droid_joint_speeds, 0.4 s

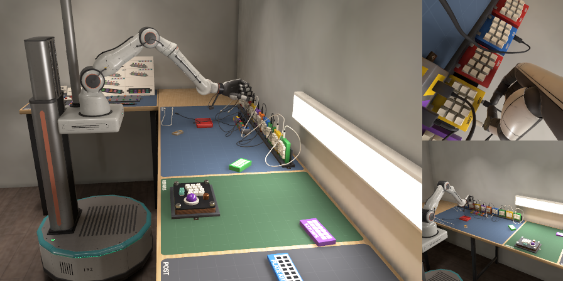R joints -12 50 88 24 -46 -80, 930 101 134, 82 -54 -19, 55 84 0, 0, tips 24 54 155, 26 78 156, 9 64 89, -14 61 79, -32 59 72. Torso joints 498. Base. Camera 420 -1955 659, 12 93 -35, 99 -12 1

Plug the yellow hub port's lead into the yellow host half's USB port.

[0.00, -0.01, 0.01, 0.01, 0.00, 0.00, 1.00, -0.003, -0.011, 0.009, -0.005, 0.015, 0.013, 0.000, 0.001, -0.004, 0.001, 0.000, -0.003, -0.002, 0.001, -0.004, 0.001, 0.000, 0.000, 0.000]
